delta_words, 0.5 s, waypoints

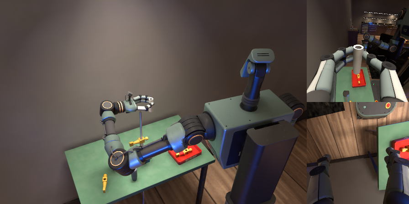R 466 1269 1297, 0 100 0, -95 0 -32, 126, tips 0 -75 146, 12 74 147, -12 74 147. L -16 951 1195, 91 11 39, 40 -2 -92, 16, tips 0 17 145, 12 -16 146, -12 -17 146. Base. Camera 1422, 0 62 78, 100 0 0

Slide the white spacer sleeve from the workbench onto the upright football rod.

R right 0 tipaway 0 L left 58 up 2 near 2 cw 3 close 14t500486494i500511495m500510496 B500501500
